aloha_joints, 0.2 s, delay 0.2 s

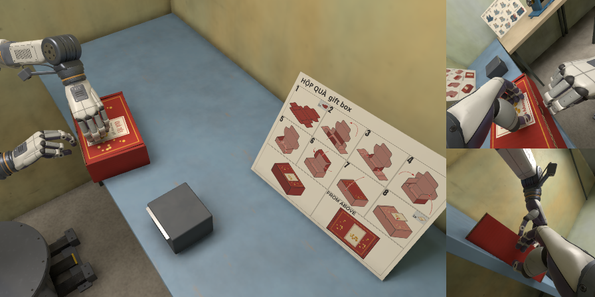R joints 8 17 -62 94 -86 -49 103, 495 27 842, 81 18 -55, 54 12 83, 24, tips 15 28 124, 23 67 126, 7 66 125, -10 40 66, -21 39 59. L joints 40 14 -37 84 57 -79 -36, 567 22 894, 0 0 -100, -28 96 0, 36, tips 15 -21 124, 21 -72 125, 4 -72 125, -13 -73 122, -27 -75 109. Torso joints 748. Camera 781 -718 1604, 14 64 -76, 98 -22 -1
[0.695, 0.253, -0.648, 1.470, 0.992, -1.371, -0.637, 0.37, 0.015, -0.021, 0.124, 0.021, -0.072, 0.125, 0.004, -0.072, 0.125, -0.013, -0.073, 0.122, -0.027, -0.075, 0.109, 0.133, 0.294, -1.081, 1.641, -1.501, -0.853, 1.790, 0.25, 0.015, 0.028, 0.124, 0.023, 0.067, 0.126, 0.007, 0.066, 0.125, -0.010, 0.040, 0.066, -0.021, 0.039, 0.059, 0.748]

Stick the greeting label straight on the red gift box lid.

[0.686, 0.248, -0.652, 1.445, 0.990, -1.352, -0.656, 0.38, 0.014, -0.022, 0.124, 0.021, -0.072, 0.125, 0.004, -0.072, 0.125, -0.013, -0.073, 0.122, -0.027, -0.076, 0.110, 0.136, 0.293, -1.080, 1.637, -1.499, -0.851, 1.791, 0.25, 0.015, 0.028, 0.124, 0.023, 0.067, 0.125, 0.007, 0.066, 0.125, -0.010, 0.040, 0.066, -0.021, 0.039, 0.059, 0.748]
